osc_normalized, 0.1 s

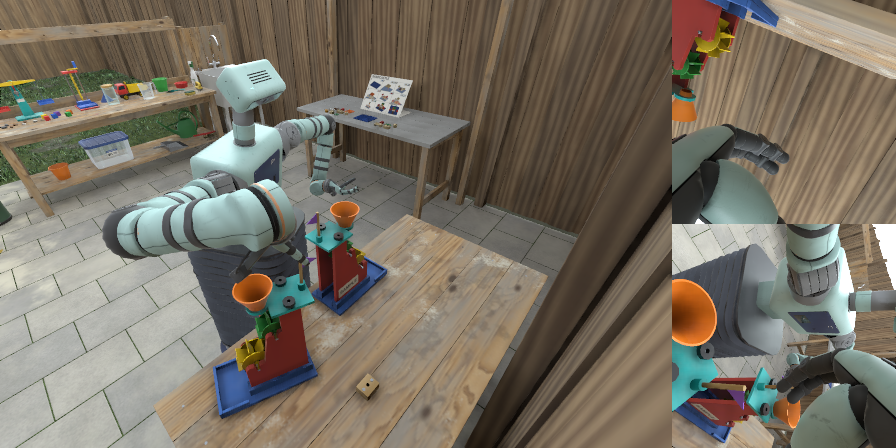R 384 -425 484, 34 33 -88, -70 71 0, 61, tips 12 2 104, 20 76 105, 5 76 105. L 317 396 170, 87 31 37, -34 94 1, 75, tips 13 4 104, 20 -83 106, 5 -83 106. Base. Camera 584 -834 867, -23 78 -59, 96 26 -3

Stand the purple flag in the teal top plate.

done
